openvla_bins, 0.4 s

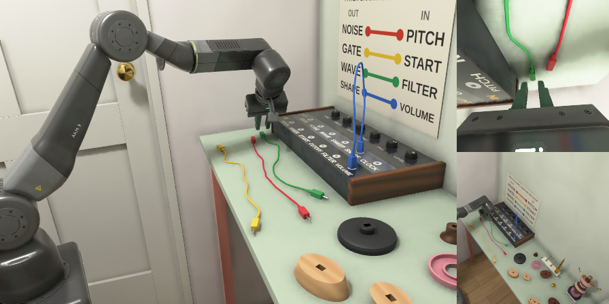R 103 -82 1124, -3 55 84, -98 14 -12, 20. Base. Camera 401, -8 -92 -38

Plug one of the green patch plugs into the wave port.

129 143 137 126 126 128 46 128 128 128
